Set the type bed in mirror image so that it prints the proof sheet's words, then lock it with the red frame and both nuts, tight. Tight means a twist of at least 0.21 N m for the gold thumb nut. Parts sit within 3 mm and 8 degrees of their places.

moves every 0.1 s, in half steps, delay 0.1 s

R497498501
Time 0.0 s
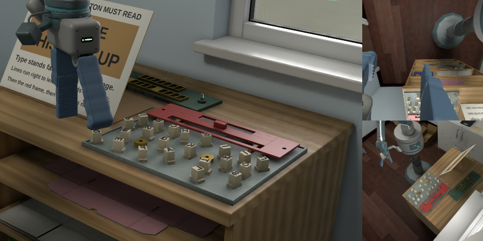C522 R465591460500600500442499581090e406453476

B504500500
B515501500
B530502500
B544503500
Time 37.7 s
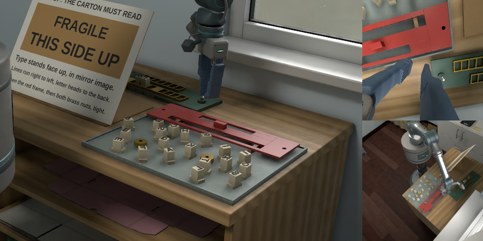C522 R529633603500600501449499586025e471499566

R480498368498408499500
R445498379497406501500
R408498406497410501500
R382498436497416501500
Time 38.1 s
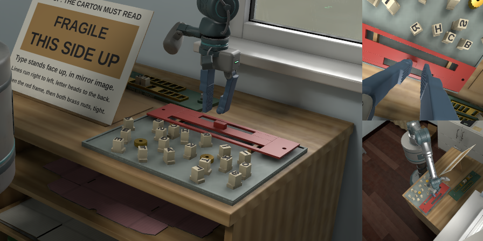C522 R521633575500600501405499532025e471489554

R365498468497426501500
R358498489497436501500
R360502503497444501500
R366506510499450502500
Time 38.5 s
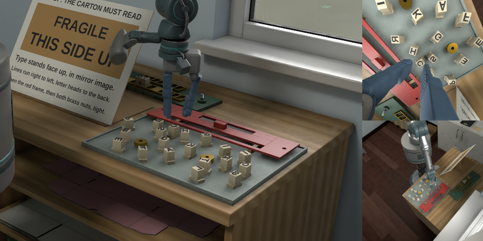C522 R498633571500600500400500490025e463479556

R394510512499462502500
R429514508499476502500
R465510504499488502500
R487504501
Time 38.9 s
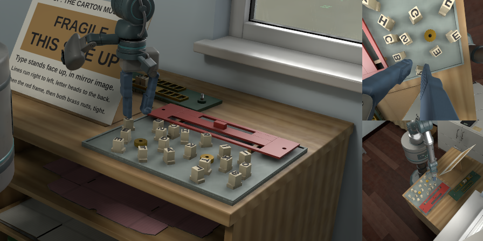C522 R479635573500600500406500467025e459478561

hold
R498498499
hold
hold
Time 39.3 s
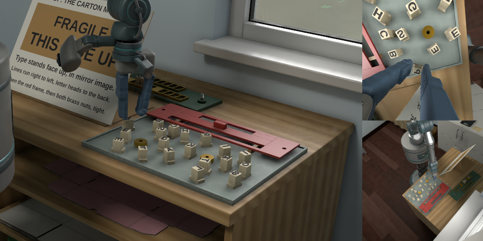C522 R479635573499600499406499466025e459478562

hold
R497500501
hold
hold
hold
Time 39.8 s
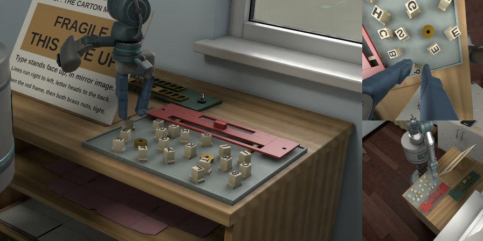C522 R479636573499600499406499466025e459478562

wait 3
R496502500
R495508502
R495520502
R497528501
R498526499
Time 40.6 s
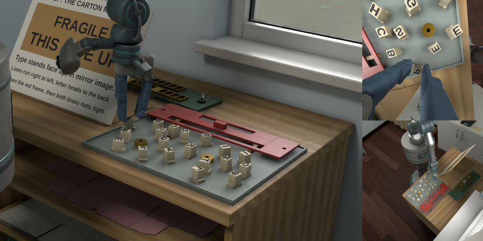C522 R478639574499600499406499466025e461482564

R500516500
hold
hold
hold
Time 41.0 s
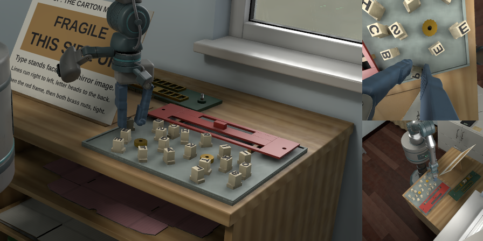C522 R478642574499600499406499466025e462484564

R498498499500500500489
hold
hold
hold
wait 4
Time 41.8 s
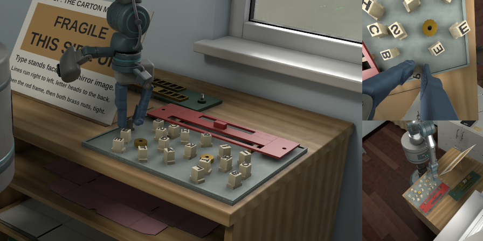C522 R478642574499600499406499466019e462484564

R498490499
R498480499
R498466499
R498454499
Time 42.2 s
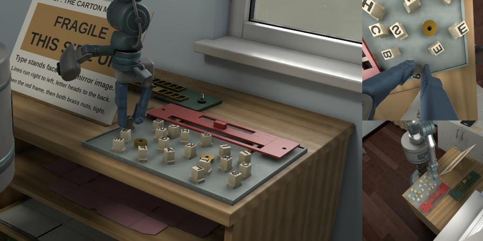C522 R478640574499600499406499466019e460481563

R508452497500504500500
R527456494500512500500
R561468490500524500500
R596480486500538500500
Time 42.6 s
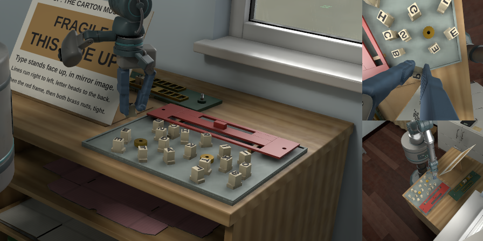C522 R482631573499600500404499471019e458475559

R622490487500550500500
R632496493500558500500
R632498509499566497500
R628498527499576497500
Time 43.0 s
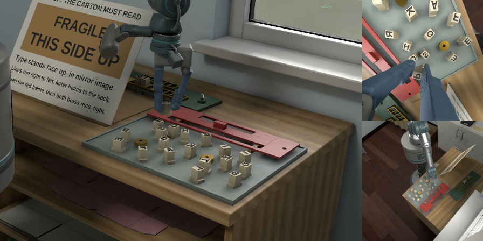C522 R506630572498600500400498507019e467482553

R616496554500588496500
R599496583500598496500
R567496609500602496500
R532498628502602496500
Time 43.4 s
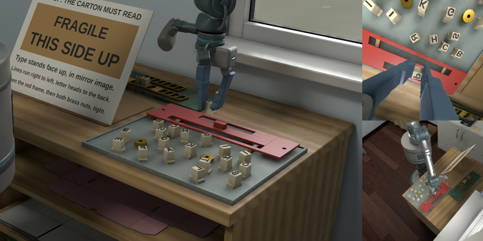C522 R529630584498600499424499564019e472495559

R497498634502598496500
R467496637502590496500
R446496631502578496500
R431496625503568499500
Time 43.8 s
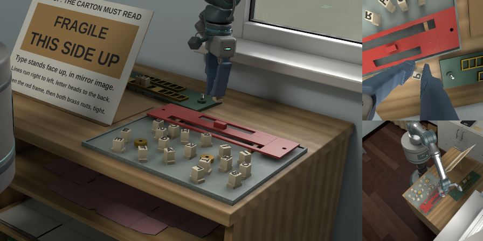C522 R528630610499600500480500598019e467501573

R420498615503562499500
R412498608503556499500
R406498603503550499500
R400498596502544501500
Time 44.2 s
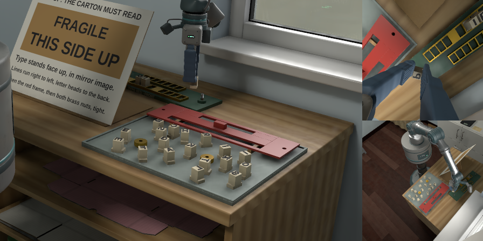C522 R513630633500600500522500598019e458502585

R397498592502538501500
R395498589500534500500
R394496586500532500500
R393496583502530501500
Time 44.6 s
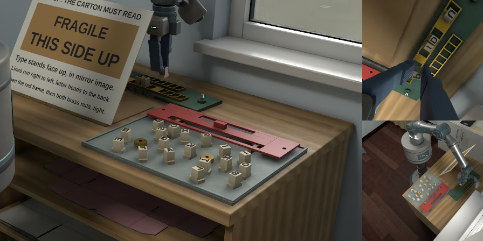C522 R492630652500600500547500588019e446502596

R394498584502526501500
R398500581502522501500
R414506571502518501500
R438512551502514501500
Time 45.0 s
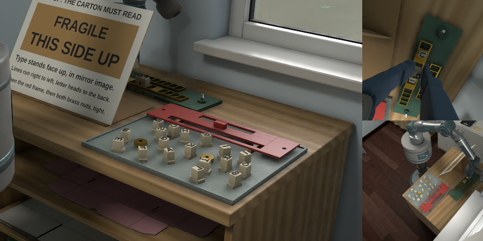C522 R472630669500600500562500579019e434506604

R465520530502508501500
R486528511
R496530500
R499520497
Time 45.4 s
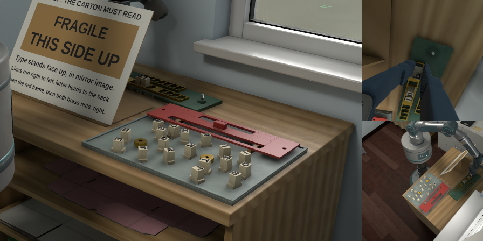C522 R465635675500600500566500575019e432512607

R499510497
hold
hold
hold
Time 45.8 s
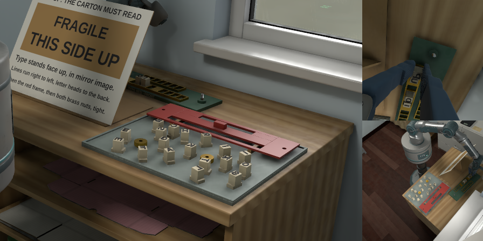C522 R465638675500600500566500575019e432513608

hold
hold
R501496494
hold
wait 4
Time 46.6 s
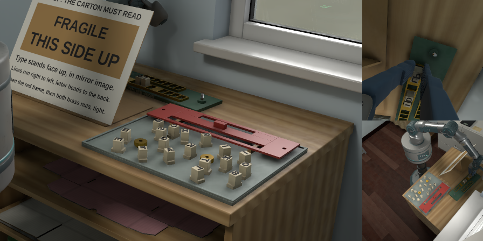C522 R465638675500600500566500575019e432512608

hold
R500498496
R500502496
R500510496500498500500
R500516496
R499514497
R499508497
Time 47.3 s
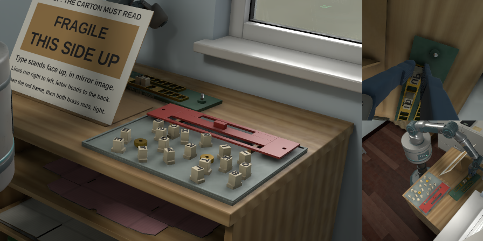C522 R465640674500600500565500576019e433515608

R499502497
hold
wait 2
R499498497500500500510
R499498497500500500506
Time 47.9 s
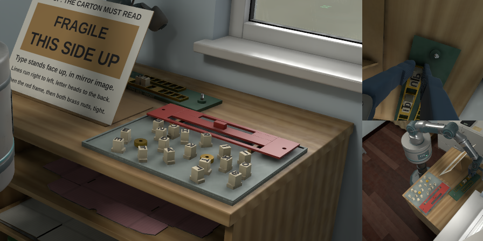C522 R465641674500600500565500576019e433515608

hold
hold
R499494497
R501486498
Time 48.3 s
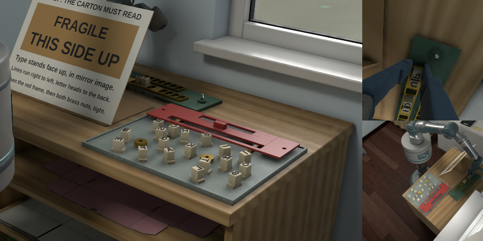C522 R465641674500600500565500576025e433515608

R503476499
R503468499
R502464495
R514464484
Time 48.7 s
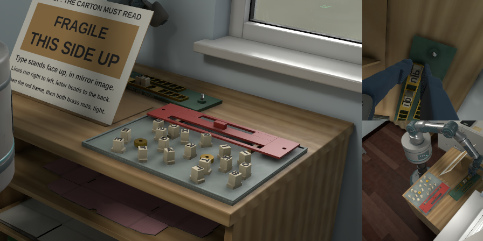C522 R466637675500600500565500576025e433512607

R534468469
R562480444
R587490427
R600496413
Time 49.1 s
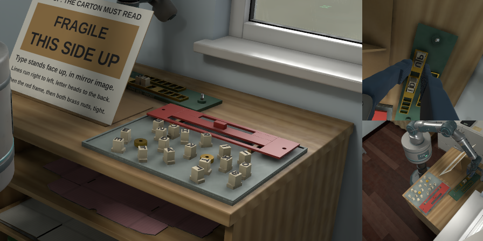C522 R477633665500600500565500576025e439506602

R604496409500498500500
R603496406500494500500
R602496403500492500500
R597498401498488499500
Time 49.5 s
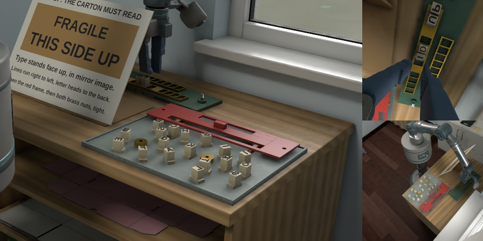C522 R500632645499600501562500579025e451504592

R593496395499486497500
R583496388499480497500
R576496383500476500500
R562498376500468500500
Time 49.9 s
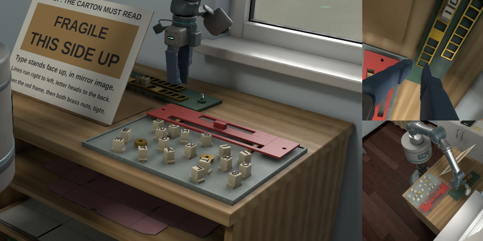C522 R515632626500600501551499586025e462501580

R551498372500462500500
R529498366498454499500
R511496363498448499500
R487498363498438499500
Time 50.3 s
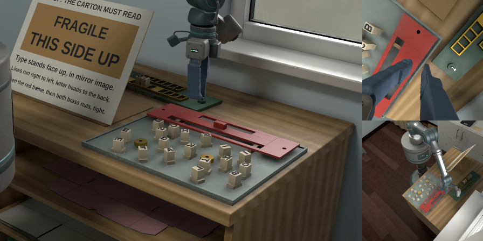C522 R522632599500600501523499597025e468495567

R467498367498432499500
R446498375498428499500
R430498383497424501500
R413498391497422501500
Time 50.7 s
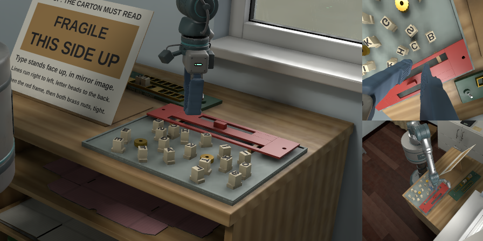C522 R511632571500600501467499594025e468485554

R402500401497420501500
R392498412497418501500
R386498421497418501500
R382502430497420501500
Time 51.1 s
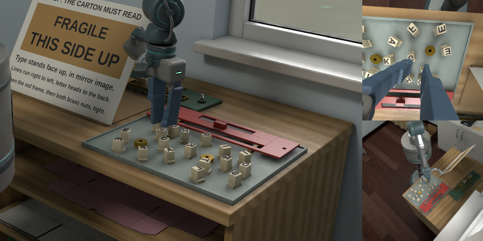C522 R489632554501600501421500562025e465476546

R387506439499424502500
R411510454499438502500
R440514469499458502500
R467512485499478502500
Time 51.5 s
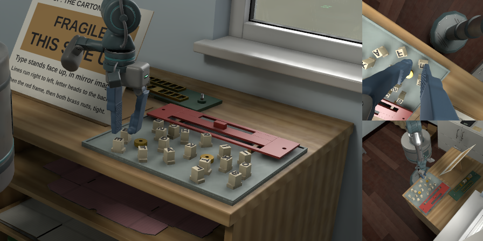C522 R475634545501600500404500529025e465475543

hold
R497498501
hold
hold
hold
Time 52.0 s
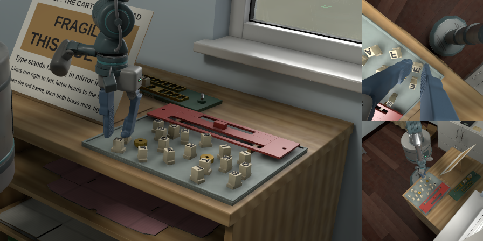C522 R473635545500600500403500526025e465475543

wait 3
R499504502
R499510502500502500500
R499522502
R500530500
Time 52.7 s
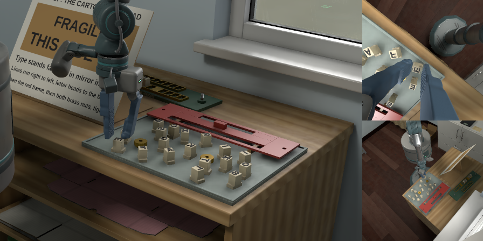C522 R473637545500600500404500527025e467478544

R500526500
R500516500
hold
hold
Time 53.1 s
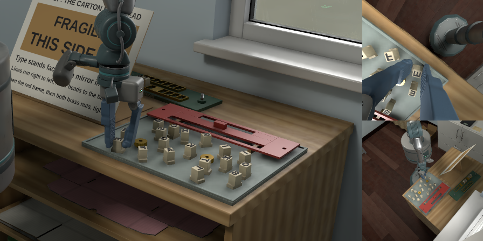C522 R474641545499600500404499527025e470482545

hold
hold
R497500501
R497500503
hold
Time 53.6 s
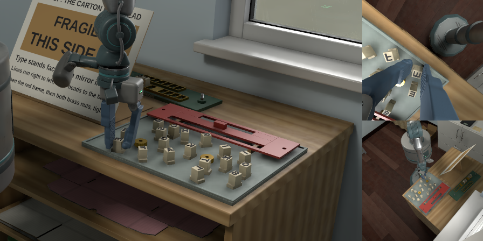C522 R474642546499600500404500527025e470482545

hold
R496498500
hold
hold
R498498499500500500490
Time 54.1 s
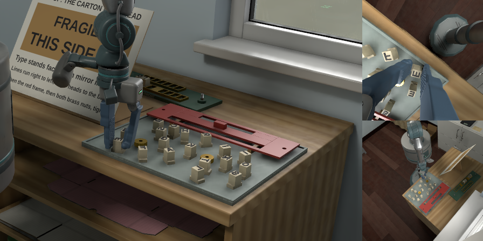C522 R473642546499600500404500527025e470482545

hold
hold
hold
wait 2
R497490501500500500495
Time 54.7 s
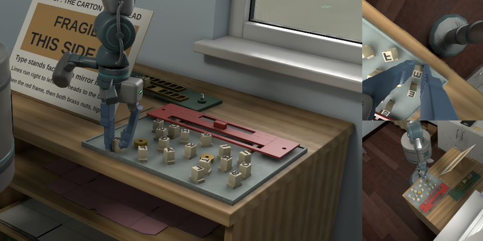C522 R473642546499600500404499527019e470482545

R497480501
R497466501
R498456499
R507454503500504500500
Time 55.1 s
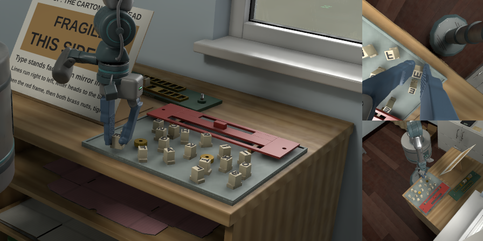C522 R473636546499600500404500527019e466477544

R523460512500514500500
R553470528500532500500
R583484546500550500500
R605492560500564500500
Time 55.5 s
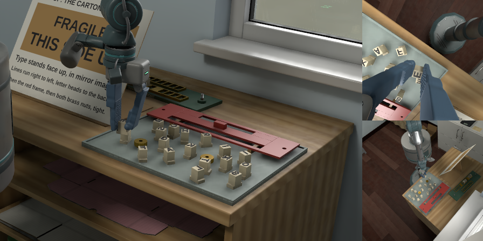C522 R483630551499600500411499546019e463473544

R611496571501568498500
R607496579501570498500
R600496586502570496500
R591496595502570496500
